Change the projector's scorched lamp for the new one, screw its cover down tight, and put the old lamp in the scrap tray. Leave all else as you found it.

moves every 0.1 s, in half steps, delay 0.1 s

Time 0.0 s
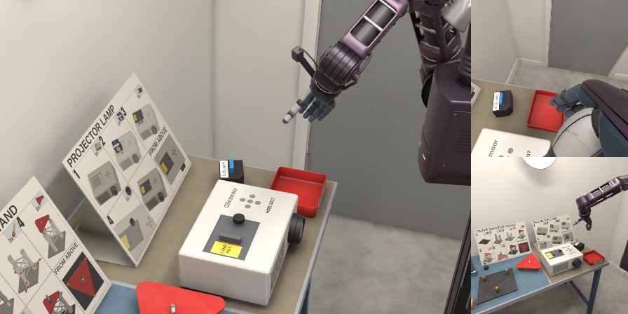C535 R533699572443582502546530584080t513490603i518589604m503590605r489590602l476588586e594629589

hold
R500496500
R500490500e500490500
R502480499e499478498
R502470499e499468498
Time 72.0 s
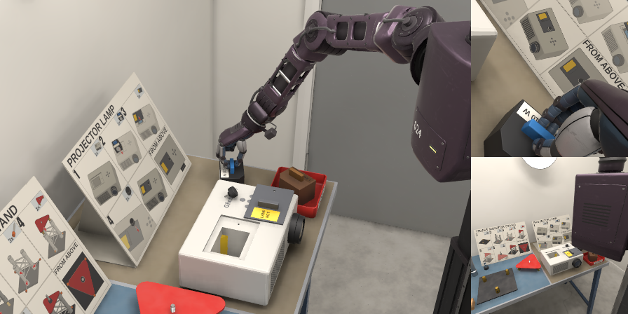C535 R501766623500600500400500496009t513527605i520549606m505549606r492534556l482533550e552666604

R501494497t500504499i500497499m500498499
R501478497500496500500t502522490i498490495m499490494r500500498l500500499
R501456497500490500500t505537478i496482490m498483489l501500498
R501434497501476502500t507542471i495478488m498479486r500500497
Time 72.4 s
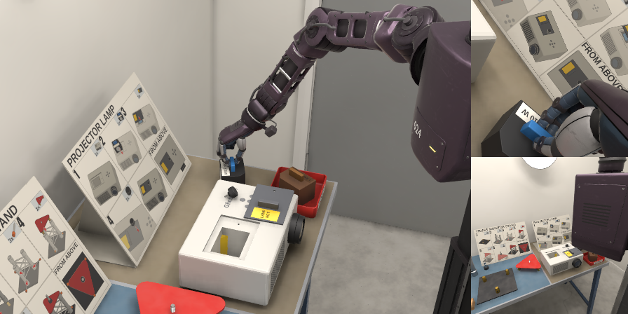C535 R501763623500600500400500494005t513530604i520547605m505547605r492534555l482533549e552665605

R500418496501460502500t507540472l501500498
R500400496498448501500t506540472i495476487m497478486r500500498l500500498
R500390496497440499500r500500498l500500498
R502390490499434498500t506539473r500500498l500500498e536460518
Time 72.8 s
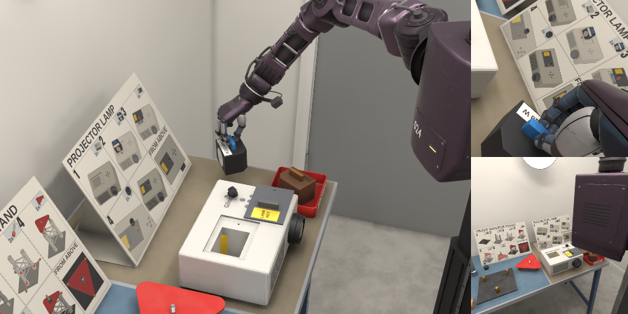C535 R500742623499600500409499458003t513531604i520547606m506547605r492533552l482533546e558648611

R504398479501430497500e532478515
R505426455501426497500m498478485r500500498l500501498
R501458426499426498500
R497482406500426500500
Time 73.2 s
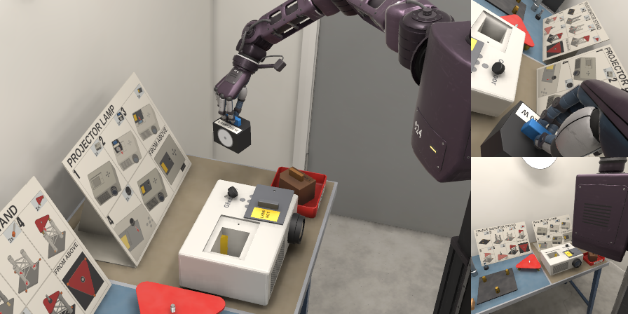C535 R501727614500600500442500418003t513531604i521547605m505547605r492533550l482534544e562645613

R497494399500426500500r500501498l500501499
R495496396499426498500
R497498399499428498500
R499498399500428500500
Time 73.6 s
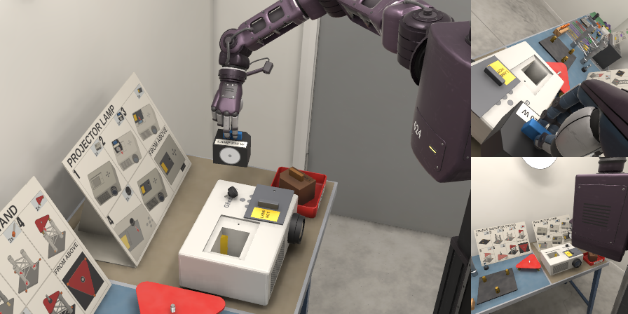C535 R500726595500600500486500401003t513531604i521547605m505547605r492534548l482535543e556645611

R500498396500428500500r499501499
R500496396500428500500
R499498400500428500500
R499498399500428500500e428496448
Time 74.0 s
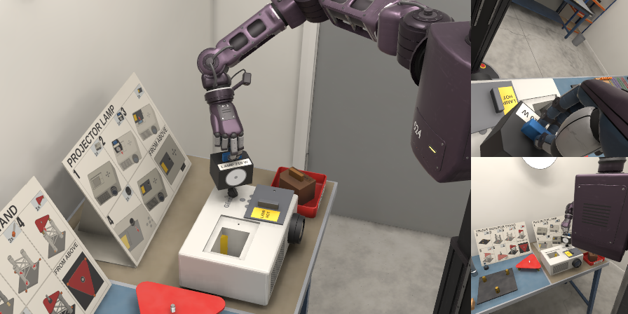C535 R500726574500600501540501408003t513531604i521547605m505547605r491535547l482535543e544646604

R499498399499430498500
R499496399499428498500
R499500400500430500500e429500424
R501514410500438500500
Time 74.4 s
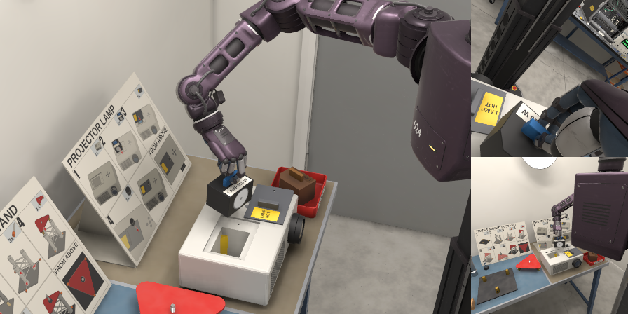C535 R500727550500600500585500447003t513531604i521547606m505547605r491535547l482535543e524645587

R501530430500450500500
R503540455500468500500
R502542480500486500500
R502526495
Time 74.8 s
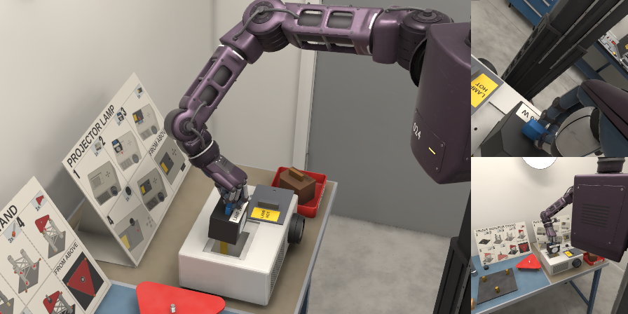C535 R500734540500600501595500470003t513531604i521547605m505547605r491535547l482535543e518649576

hold
R504498498
hold
R503498497501500502500
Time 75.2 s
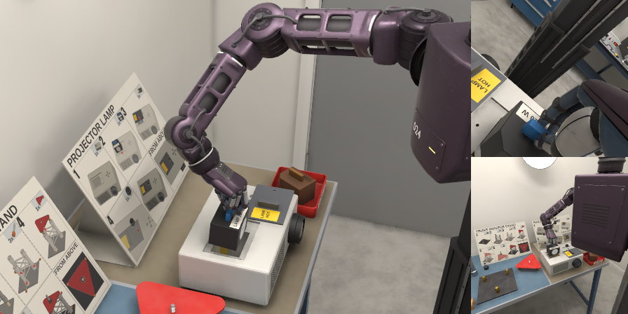C535 R500736539500600500596500471003t513531604i521547606m505547605r491535547l482535543e517652574

hold
R500502500498500494500i494475486r500501500
R499512503491502484500
R497524499491502484500
